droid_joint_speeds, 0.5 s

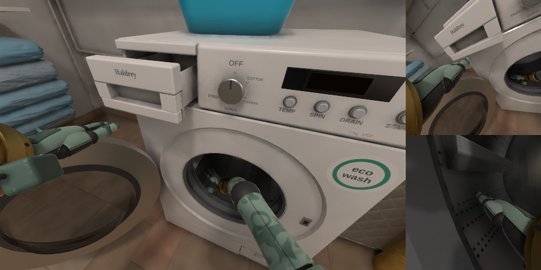R joints 87 4 -20 59 -46 32 89, 545 -221 230, 23 44 -87, 93 -36 6, 31, tips 47 87 62, 21 126 74, 2 136 75. L joints 155 36 80 99 115 73 -117, 345 53 688, 12 -29 -95, -97 15 -17, 25, tips 47 -87 62, 22 -120 81, 3 -129 86. Torso joints 127. Head -22 37. Camera 125 -30 884, 75 -30 -59, -37 -93 0

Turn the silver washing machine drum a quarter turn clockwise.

[0.08, -0.04, -0.06, 0.22, 0.38, 0.03, -0.39, 0.86, 0.000, 0.000, 0.000, 0.001, -0.006, 0.001, 0.001, -0.011, 0.011, 0.01, 0.00, 0.01, 0.02, 0.01, 0.00, 0.01, 0.69, 0.000, 0.000, 0.000, 0.000, 0.000, 0.000, 0.000, 0.000, 0.000, 0.000, 0.00, 0.00]
